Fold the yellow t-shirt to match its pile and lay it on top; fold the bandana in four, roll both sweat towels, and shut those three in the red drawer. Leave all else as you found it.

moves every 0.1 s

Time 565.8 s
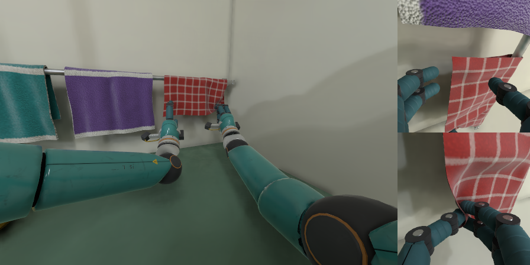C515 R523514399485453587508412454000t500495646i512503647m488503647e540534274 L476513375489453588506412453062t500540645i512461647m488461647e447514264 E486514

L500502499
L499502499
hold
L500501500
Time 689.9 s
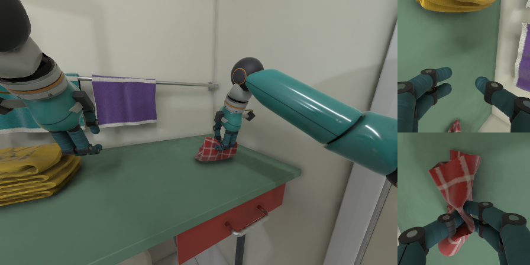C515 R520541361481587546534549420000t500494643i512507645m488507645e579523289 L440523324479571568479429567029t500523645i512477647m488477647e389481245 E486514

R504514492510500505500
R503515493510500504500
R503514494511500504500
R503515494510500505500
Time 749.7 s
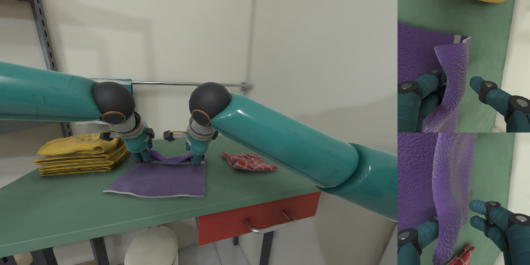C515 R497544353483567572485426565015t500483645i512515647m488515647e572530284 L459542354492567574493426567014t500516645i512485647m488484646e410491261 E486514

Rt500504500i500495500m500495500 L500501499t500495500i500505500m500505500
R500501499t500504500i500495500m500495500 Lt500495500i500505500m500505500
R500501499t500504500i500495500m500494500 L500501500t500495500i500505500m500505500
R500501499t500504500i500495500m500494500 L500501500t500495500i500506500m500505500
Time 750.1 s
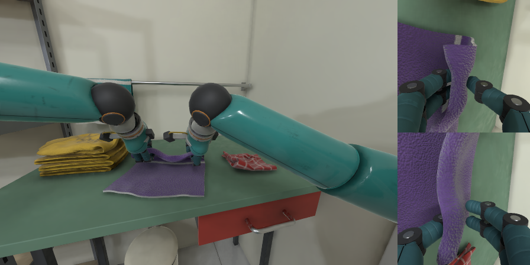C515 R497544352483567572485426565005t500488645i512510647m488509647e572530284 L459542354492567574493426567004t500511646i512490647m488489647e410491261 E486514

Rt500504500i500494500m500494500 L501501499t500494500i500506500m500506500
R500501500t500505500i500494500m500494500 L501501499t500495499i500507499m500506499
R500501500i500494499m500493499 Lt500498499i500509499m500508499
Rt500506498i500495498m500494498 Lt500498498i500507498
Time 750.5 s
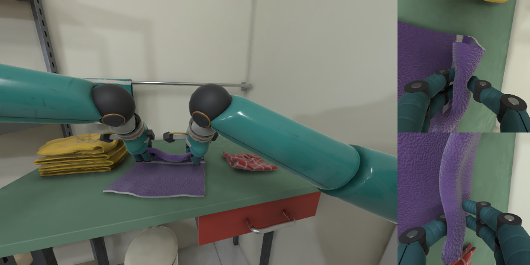C515 R497544352483567572485426565000t500489647i512506648m488506649e572531284 L460543354492567574493426567003t500511647i512492649m488491648e410492261 E486514

Rt500515493i500488494m500486493 Li500504498m500509499
Rt500523488i500482491m500480490 Lt500489496i500508496m500506497
Rt500525486i500480490m500478489 Lt500480491i500514493m500512493
Lt500473486i500520490m500517490
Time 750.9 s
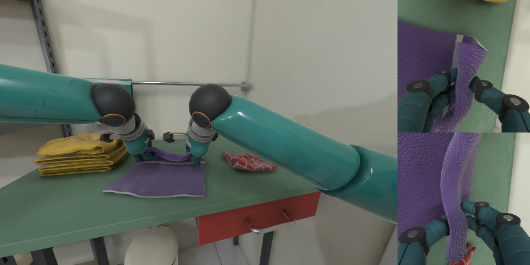C515 R497544352483567572485426565000t500490646i512504647m488505648e572531284 L460543354492567574493426567001t500512647i512494648m488493648e410492261 E486514

Lt500473485i500521489m500519489
Rm500479489 Lm500519490
Lt500474486
R500499500 L500499500
R500495504502500500500 L500495504502500500500
R500491509504500501500 L499491508504500501500
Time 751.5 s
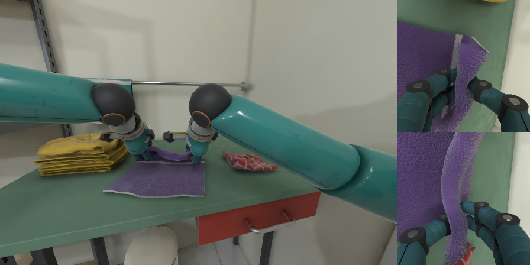C515 R497544353483566573485425564000t500490646i512503647m488505648e572530284 L460542354492566575493425566000t500511646i512494648m488494647e410491261 E486514

R500490511504500501500 L499490510504500501500
R499490512504500501500 L499490511504500500500
R499491513505500501500 L500491512505500500500
R500493513505500501500 L500494512505500500500
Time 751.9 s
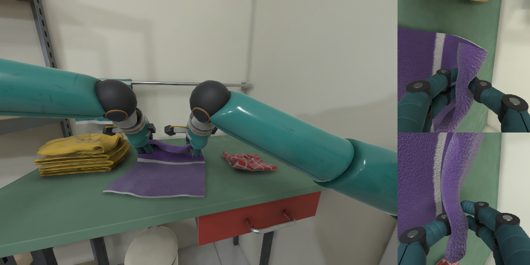C515 R497539358482561577486421559000t500490646i512503647m488505648e572529285 L459537359492561579494421561000t500511647i512494648m488494647e411491262 E486514

R500496514504500501500 L500496513504500501500
R499497515 L499498513503500501500
R499498516501500500500 L500500514
R499499516 L500501514
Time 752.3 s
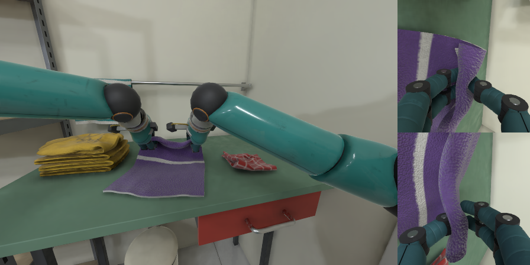C515 R497538365482558580487418556000t500490646i512503647m488505648e571527287 L459536365491557581494418557000t500511647i512494648m488494647e414491264 E486514

R500500515 L500500514
R500500515e499492506 L500500514
R499500515 L500501515
R500503515 L500504514
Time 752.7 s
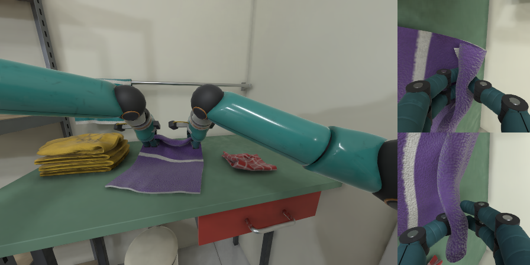C515 R497538372482558580487418556000t500490646i512503647m488505648e569524289 L459537372491557581494418557000t500511647i512494648m488494647e419491266 E486514

R499507513 L500507512
R499510510 L500509511
R500513508 L499511509
R500513507 L500512507
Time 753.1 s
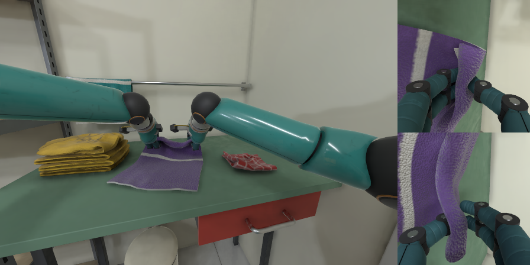C515 R496542376482558580487418556000t500490646i512503647m488505648e568524290 L459540377491557581494418557000t500511647i512494648m488494647e424493268 E486514

R500508504 L500508504
hold
R501500500
hold
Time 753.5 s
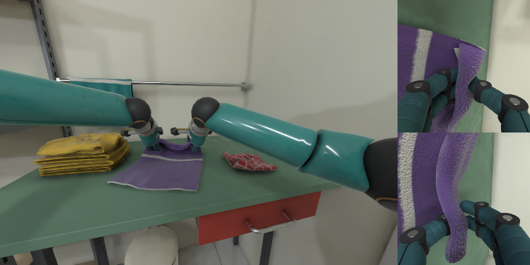C515 R496544377482558580487418556000t500490646i512503647m488505648e567524289 L459542378491557582494418557000t500511647i512494648m488494647e426494268 E486514

hold
hold
R500500499
R499500498 L499500498 B502500499
R499500496 L499500495 B504500498
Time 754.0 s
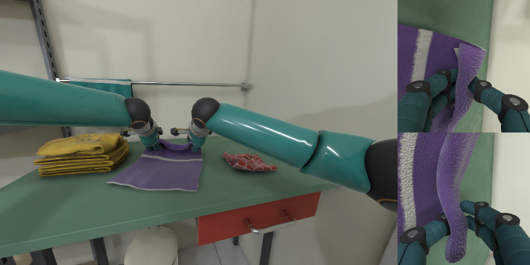C514 R496544377482557580487418556000t500490646i512503647m488505648e567524289 L459542377491557582494418557000t500511647i512494648m488494647e425494268 E486514

R498500495500499500500 L498500494 B506500498
R498501493 L498500493500499500500 B507500497
R498500491 L498500491 B509500496
R497500490500499500500 L497500489500499500500 B510500496
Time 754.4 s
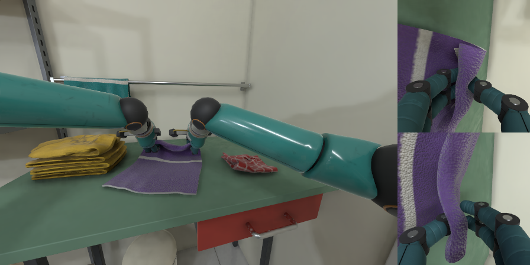C514 R495544373481557580486418556000t500490646i512503647m488505648e568526288 L458542373490557582494418557000t500511647i512494648m488494647e422494266 E486514

R496500489 L497500488500499500500 B512500495
R497501487500499500500 L496500486 B513500495
R497501486500499500500 L496500485500499500500 B514500494
R497500486500499500500 L496500484500498500500 B515499494
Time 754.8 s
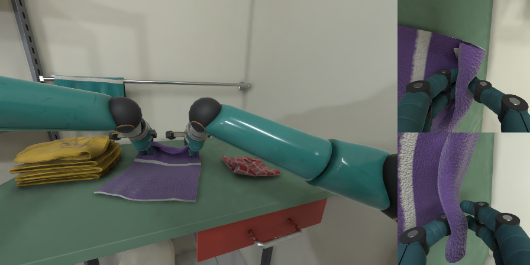C514 R494544368479557579486418555000t500490646i512503647m488505648e569528286 L456542367489557581493418557000t500511647i512494648m488494647e416494263 E486514

R496500485500498500500 L497500483 B515499493
R496500485 L496500484500499500500 B516500493
R497500484500499500500 L497500483500499500500 B516500493
R496500484500499500500e504503497 L496500483500498500500 B516500494
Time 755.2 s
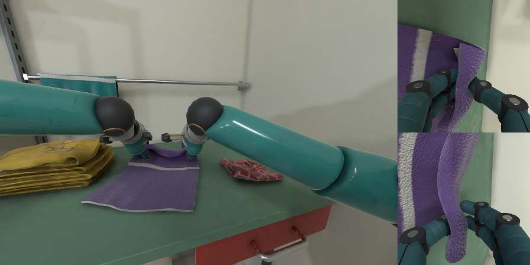C515 R492544360477557579484418555000t500490646i512503647m488505648e570530284 L455542359487557581492418557000t500511647i512494647m488494647e411495260 E486514

R497501484500499500500 L496500483 B515500494
R497500485500499500500 L497499484500499500500 B515500494
R496500485 L497500484 B515500494
R497500487500499500500 L497500486500499500500 B514500494
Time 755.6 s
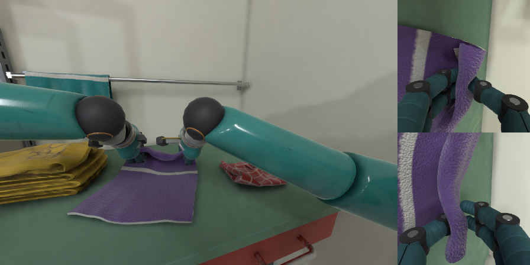C515 R491544354476557579484418555000t500490646i512503647m488505648e571532282 L454542352486557581491418556000t500511647i512494647m488494647e406495257 E486514

R498501489 L498500487 B512500495
R499500490500499500500 L499500488500499500500 B510500495
R498499490500499500500 L499500489 B509499496
R499499492500499500500 L498500491500499500500 B508499497
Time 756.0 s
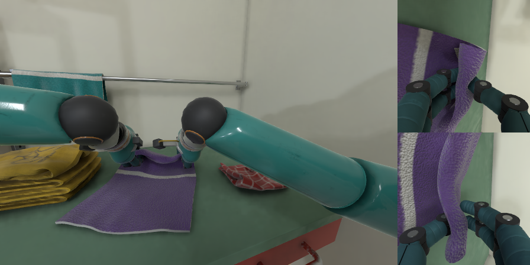C514 R490544350475557578483418555000t500490646i512503647m488505648e572533281 L453542347485557581490418556000t500511647i512494647m488494647e403496255 E486514

R499500494 L499500494 B506500498
R499501496 L499500496500499500500 B505500498
R499500497 L499499497
hold
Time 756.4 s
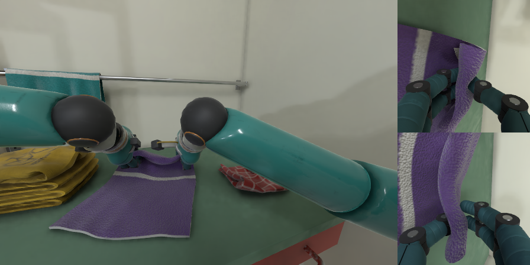C515 R490544348475557578483418555000t500490646i512503647m488505648e572534281 L452542345484557581489418556000t500511647i512494647m488494647e402496255 E486514

hold
R500502500493502498500 L500502500493502499500
R500505501487503496500 L500504501486503498500
R500506500484503496500 L500504502484504498500
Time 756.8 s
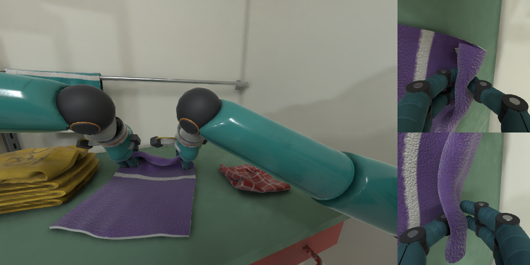C515 R490546348479567571481426565000t500490646i512503647m488505648e569532283 L452543345488568573489426567000t500511646i512494648m488494647e403493256 E486514

R501507499483504495500 L501506501483504497500
R500506499484504495500 L501506500483504497500
R500507498484503496500 L501506500484504498500
R500508497485503497500 L501508500485503499500
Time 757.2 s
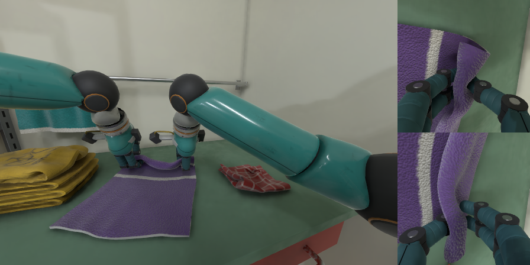C515 R491549347487584553481445582000t500490646i512503647m488505648e561528286 L453547345494584555491445583000t500510646i512494648m488494647e405488259 E486514

R500508496486503497500 L500508500486503499500
R500508495487502497500 L500508499487503499500
R500506496489502498500 L499507499488502499500
R500504497493501499500 L500505499492501499500
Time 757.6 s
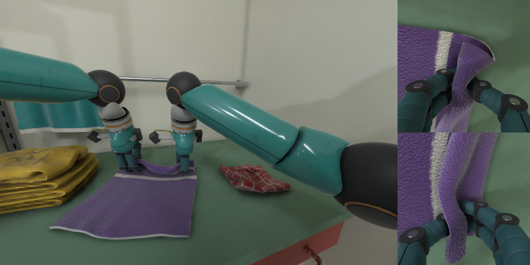C515 R491552344492592538482461591000t500490646i512503647m488505648e556525288 L453550344497592538493462592000t500510646i512494648m488494647e410487262 E486514

hold
hold
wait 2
R500500501
R500501502
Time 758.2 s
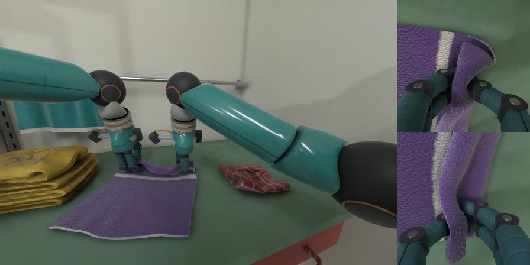C515 R491553344492593537482462591000t500490646i512503647m488505648e555525288 L453550344498593537493463593000t500510646i512494648m488494647e411487263 E486514

hold
hold
hold
R500500499498501499500t500521489i500486492m500483491 L500500499498500500500t500478488i500518491m500515492
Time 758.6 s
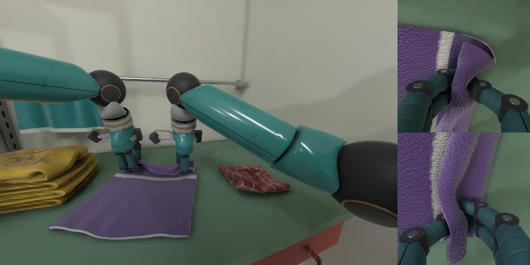C515 R491553345493593537482463591000t500490646i512503647m488505648e555525288 L453550344498593537493463593000t500510646i512493648m488494647e411487263 E486514

R501500498495501499500t500506495i500501497m500498496 L500500499495500500500t500493495i500503496m500501497
R501501497494501499500t500489499i500516500m500515499 L500500499494500500500t500511498i500487498m500486499
R501501497494501499500t500483500i500520500m500516499 L500500498494500500500t500517500i500484499m500482500
R500500498494501499500t500481501i500521501m500520500 L500499498494500500500t500519501i500480500m500481500
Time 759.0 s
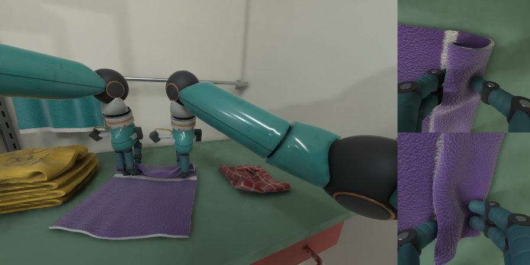C515 R491553343495596528483471594022t500479645i512518646m488517646e553523289 L453550343498596529493471595024t500522645i512481646m488480647e413486264 E486514

R500500498494501499500i500512500m500512500 L500499498494500499500t500510500i500489500m500490500
R500502497494501499500t500492500i500505500 L501500498494500499500t500503500i500495500
R500502497494501499500 L500500498494500500500
R500502497494501499500t500495501 L500500499494500500500m500501500
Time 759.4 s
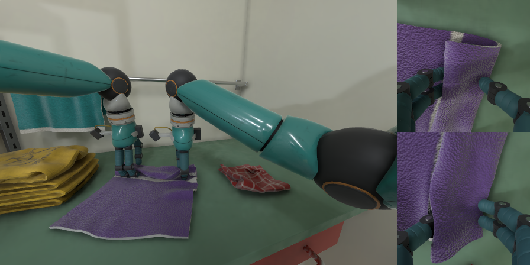C515 R491553342497598519484480597037t500472645i512526646m488526646e550521290 L453550342499598520493480598037t500528645i512474646m488473646e416486266 E486514

R500502497494501499500t500500501i500498500m500499500 L500500498494500500500t500499500
R501502498495501499500t500505499i500496499m500496499 L500500498494500500500
R501502498495501499500t500508499i500493499m500493499 L500500498494500500500
R500501498494501499500 L501500498494500500500
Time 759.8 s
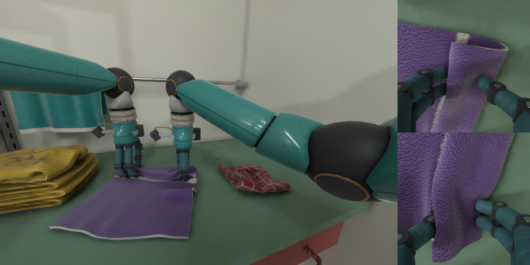C515 R491554340498599511486489598027t500478644i512522646m488522646e548519290 L453550341499599511493489599036t500527645i512474646m488474646e421486268 E486514

R500501498495501499500t500503500i500497500m500497500 L500500499495500500500
R500500498497500499500i500498500m500498500 L500500499
R500500499499500500500t500499501i500499500
Rm500500501 L500500500500500500500
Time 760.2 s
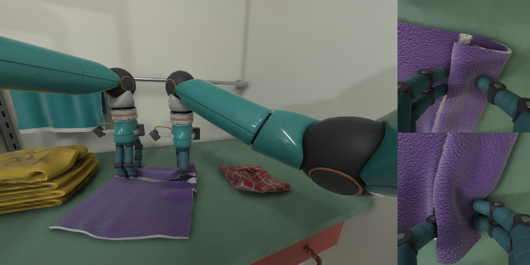C515 R491554340499600507486493599024t500479644i512520646m488520646e547518291 L453550341499600507493493599036t500527645i512474646m488474646e423486269 E486514

Rt500499501i500500501
hold
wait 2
R500500503
R500501507
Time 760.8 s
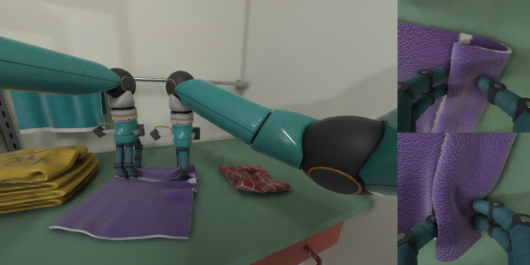C515 R491554341499600507486493599024t500478645i512520647m488520646e547517291 L453550341499600507493493599036t500527645i512474646m488474646e423486269 E486514

R500501508
R500500507
R500500507
R500500507
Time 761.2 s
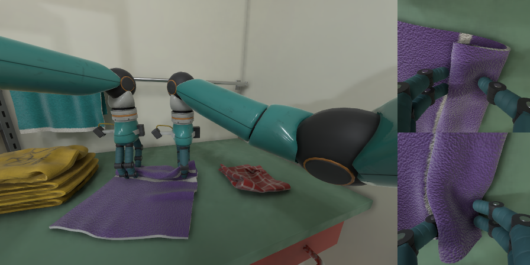C515 R491554344499600507486493599025t500478645i512520647m488520646e546515292 L453550341499600507493493599036t500527645i512474646m488474646e423486269 E486514

R500501507
R499501507
hold
R500500501
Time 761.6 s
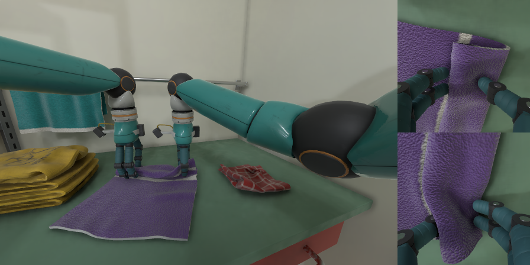C515 R491554346499600507486493599025t500478645i512520647m488520646e545513293 L453550341499600507493493599036t500527645i512474646m488474646e423486269 E486514

hold
hold
hold
R500500500498500499500t500499500
R500499499496500499500t500496500i500504500m500503500
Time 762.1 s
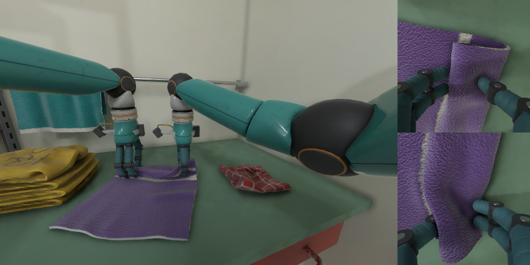C515 R491554346500600505486495599025t500478645i512520647m488520646e544513293 L453550341499600507493493599036t500527645i512474646m488474646e423486269 E486514

R500498498495500500500t500491500i500510500m500509500
R500499498495500500500t500488500i500513500m500513500
R500498498496500499500
R500498498496500499500i500506500
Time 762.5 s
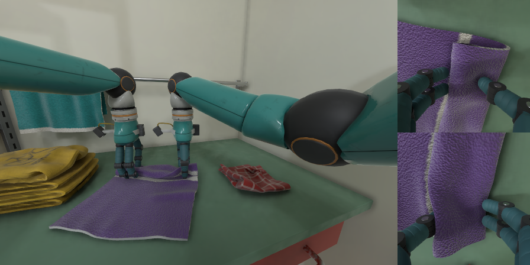C515 R491553345501600498486502599049t500466645i512532647m488532647e542510293 L453550341499600507493493599036t500527645i512474646m488474646e423486269 E486514

R500499498495500500500
R500499498495500500500 L500500500
R500498498496500499500
R500499498496500499500
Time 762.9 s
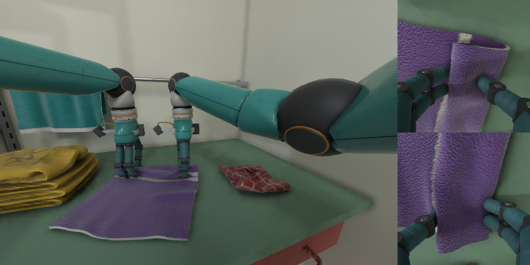C515 R491553344501600491486509599051t500465645i512534647m488534647e540507294 L453550341499600507493493599036t500527645i512474646m488474646e423486269 E486514

R500499498495500499500
R500499499496500499500
R500499499498500500500
hold
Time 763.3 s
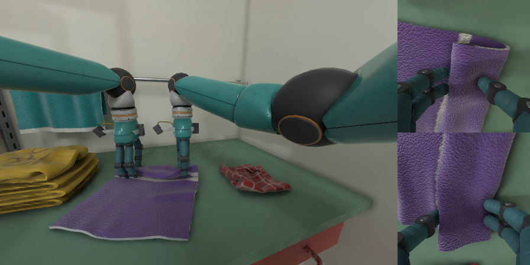C515 R491552343502599487486514598051t500465645i512534647m488534647e538504294 L453550341499600507493493599036t500527645i512474646m488474646e423486269 E486514

R501500500
hold
Rt500496501i500504500m500504500 L500499500t500505500i500496500m500495500
R500497497t500487501i500513500m500513500 L500497500t500513500i500487500m500487500
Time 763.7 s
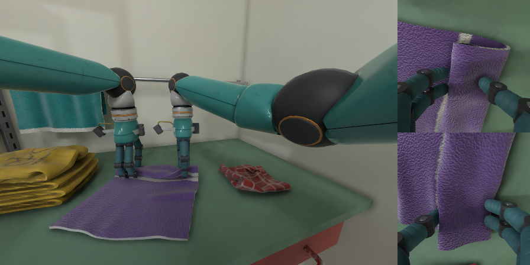C515 R492552343502599487486514598056t500463646i512536647m488536647e538504295 L453550341499600507493493599041t500530645i512471646m488472646e423486269 E486514

R500494495t500486500i500514500m500514500 L500494500t500520500i500480500m500479500
R500492497502500500500m500510500 L500492500499501500500t500517500i500483500
R501491498503501500500 L500490500
R501491499504501501500t500499500 L500490501499500500500
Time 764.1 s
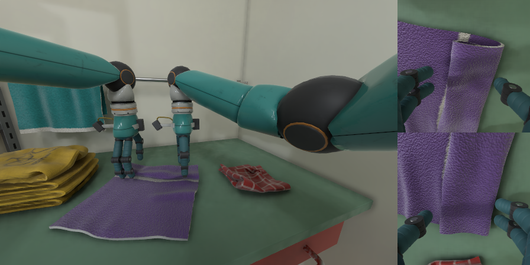C515 R492548341501599490487510599080t500451645i512548647m488547647e540506294 L453546341499600506494494600078t500548646i512453647m488453646e423484269 E486514

R500490500505501501500 L500490501499500500500m500498500
R500490501505501500500 L500490501498501500500
R500491502505501500500 L500490502
R500491502504501500500 L500490502499501500500
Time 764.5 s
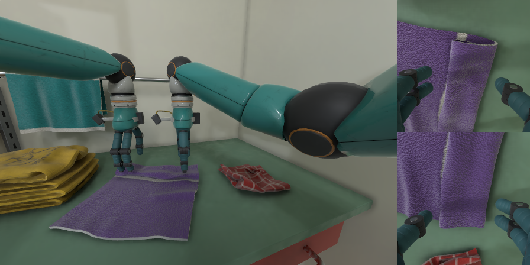C515 R492544342501600498488502599080t500451645i512548647m488548647e542508294 L453542342499600504494496600079t500549645i512453647m488452647e425481270 E486514

R500491502503501501500 L500491501
R500494501502501501500 L500494501
hold
hold
hold
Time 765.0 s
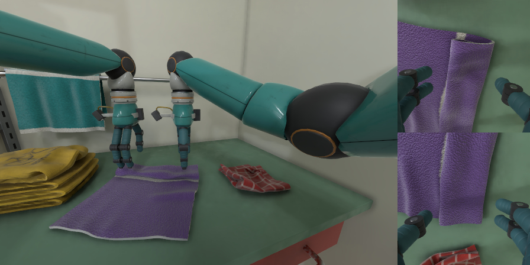C515 R492542343500600500490500599080t500451645i512548647m488548647e543508295 L453539342499600504495496600079t500549645i512453647m488452647e426480270 E486514

hold
hold
hold
R499500500
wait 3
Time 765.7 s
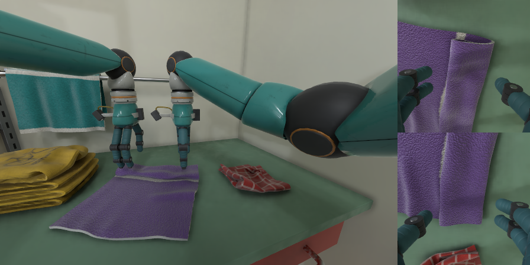C515 R491542343500600500490500599080t500451645i512548647m488548647e543508295 L453539342499600504495496600079t500549645i512453647m488452647e426480270 E486514

R498504500499506500500t500499500i500501500m500501500 L498505505497504500500t500501500i500498500m500499500
R495509500498512500500 L497509508494508500500
R496513500497511500500 L499512506495507500500i500499500m500499500
R498514500498507500500 L499513503497505500500
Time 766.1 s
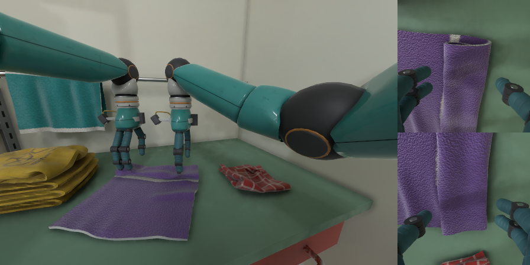C515 R490546342500600497503503600081t500450645i512549647m488548647e540508294 L452543344500600498504502600081t500550645i512451647m488452647e435481272 E486514

R499514500 L499514501
R500514500500501500500 L500514500
R500514500 L500515500
R500513500 L500514500
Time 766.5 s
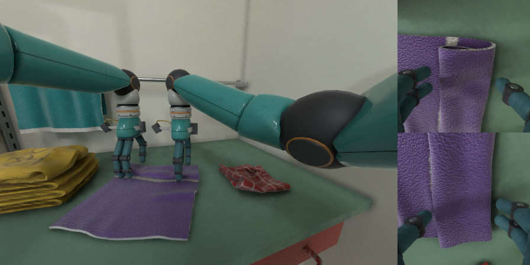C515 R490552342500600496505504600081t500450645i512549647m488548647e540510293 L452550344500600497505503600081t500550645i512451647m488452647e439484273 E486514

R500508500 L500508500
R500503500
hold
hold
R500500501t500505500i500496500m500496500 L500501501t500495500i500504500m500504500
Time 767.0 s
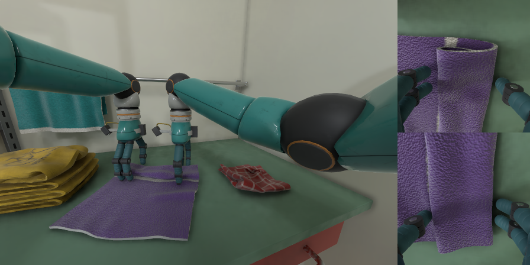C515 R490554343500600496505504600081t500450645i512549647m488548647e540511292 L452551344500600497505503600081t500550645i512451647m488452647e439485273 E486514

R500500502501500500500t500512500i500488500m500488500 L500500502t500488500i500512500m500512500
R500499503m500488500 L501499503i500512500m500512500
R500499503t500508500i500488500m500488500 L500499503501500500500t500492500i500512500m500512500
R500499503501500500500t500511500i500488500m500488500 L500500503t500489500i500512500m500512500
